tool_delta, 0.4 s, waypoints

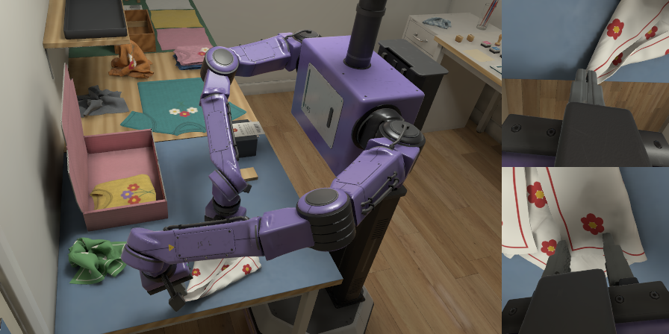R -9 877 728, -2 100 -5, -93 0 38, 44. L -99 833 546, 24 94 23, 91 -30 28, 1. Base. Camera 896, 5 64 76, 100 -7 0

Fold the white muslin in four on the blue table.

R500500506500500501500 L500500501500500500503 B500500500
